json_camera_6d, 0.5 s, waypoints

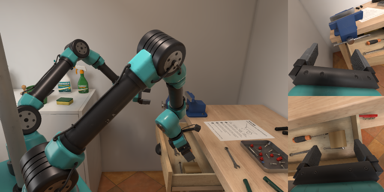R 204 257 894, 56 77 32, 4 36 -93, 94. L 31 0 1278, 99 13 9, -4 76 -65, 94. Camera 1400, 1 -94 -33
{"right": {"position": [0.204, 0.257, 0.894], "rotation": [0.830, -0.531, -0.168, 0.043, 0.362, -0.931], "gripper": 0.094}, "left": {"position": [0.031, 0.000, 1.278], "rotation": [0.150, -0.641, -0.753, -0.040, 0.757, -0.652], "gripper": 0.094}}

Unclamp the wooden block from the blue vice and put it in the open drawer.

{"right": {"position": [0.166, 0.198, 0.870], "rotation": [0.832, -0.529, -0.167, 0.043, 0.361, -0.931], "gripper": 0.094}, "left": {"position": [0.031, 0.001, 1.278], "rotation": [0.152, -0.640, -0.753, -0.038, 0.757, -0.652], "gripper": 0.094}}
